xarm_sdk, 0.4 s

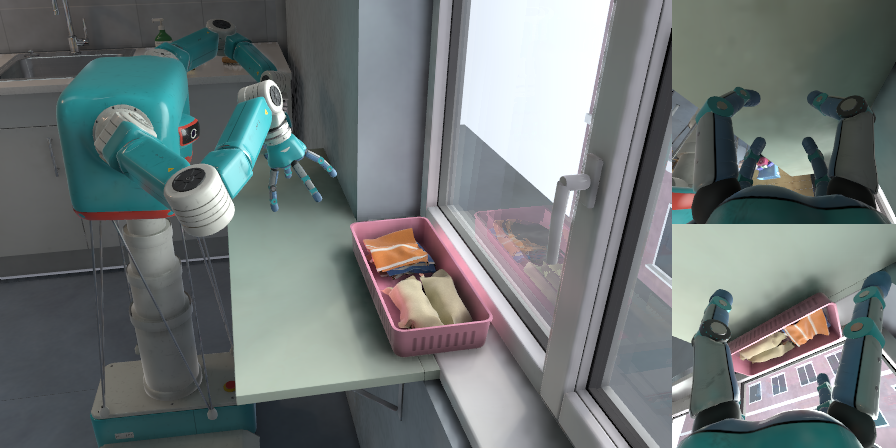R 397 -299 220, 37 0 -93, 89 28 36, 126, tips 0 -73 123, 92 0 112, 0 73 123, -96 0 108. L 370 246 89, -1 -35 -94, 85 49 -19, 69, tips 0 41 123, 42 0 123, 0 -41 123, -41 0 123. Base. Camera 305 -1492 768, 12 88 -47, 99 -14 -1
right.set_servo_cartesian([396.8, -298.9, 220.2, 159.0, 6.0, 105.4])
right.set_gripper_position(850)
right.move_thumb(0.0, -72.8, 123.4)
right.move_index(92.1, 0.0, 112.1)
right.move_middle(0.0, 72.6, 123.1)
right.move_ring(-96.0, 0.0, 108.4)
left.set_servo_cartesian([370.3, 245.9, 88.8, -168.5, 17.0, 123.6])
left.set_gripper_position(467)
left.move_thumb(0.0, 41.3, 122.8)
left.move_index(41.6, 0.0, 122.8)
left.move_middle(0.0, -41.4, 122.8)
left.move_ring(-41.4, 0.0, 123.1)
base.move(0.0, 0.0, 0.0)

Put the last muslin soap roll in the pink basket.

right.set_servo_cartesian([391.9, -294.5, 221.9, 159.0, 5.9, 105.9])
right.move_thumb(0.0, -72.9, 122.7)
right.move_index(95.8, 0.0, 108.4)
right.move_middle(0.0, 73.1, 123.0)
right.move_ring(-96.3, 0.0, 108.1)
left.set_servo_cartesian([370.9, 245.7, 88.7, -168.5, 17.0, 123.6])
left.set_gripper_position(469)
left.move_thumb(0.0, 41.5, 122.9)
left.move_index(41.9, 0.0, 122.9)
left.move_middle(0.0, -41.6, 122.7)
left.move_ring(-41.7, 0.0, 123.1)
